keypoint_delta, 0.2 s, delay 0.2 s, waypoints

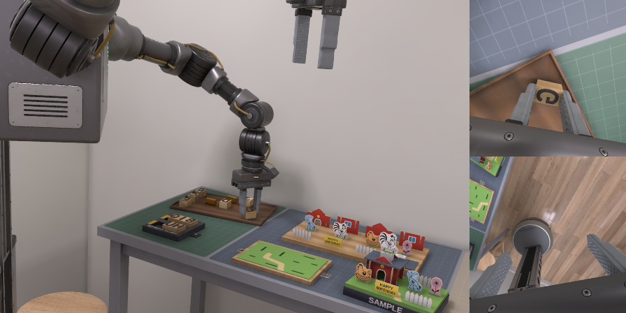R 119 29 821, 0 100 0, 19 0 -98, 110. L 82 512 1519, 1 100 0, -87 0 -49, 35. Base. Camera 548, 2 23 97, 100 -7 0

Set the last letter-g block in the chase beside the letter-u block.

R500500500 L490471494509499506492499496 B500500500
